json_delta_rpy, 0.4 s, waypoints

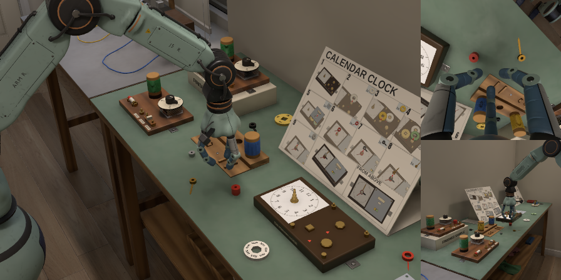R 502 -130 80, 0 0 -100, -9 100 0, 35, tips 0 -26 147, 22 13 146, -22 13 147. Camera -102 -1228 979, 38 74 -56, 87 -50 -6

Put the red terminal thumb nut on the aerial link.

{"arm": {"position": {"x": 6.1, "y": -49.7, "z": -28.0}, "rotation": {"roll": -0.2, "pitch": -0.1, "yaw": 0.1}, "index": {"index_x": 0.7, "index_y": 0.2, "index_z": 0.0}, "middle": {"middle_x": -0.5, "middle_y": 0.2, "middle_z": -0.1}}}
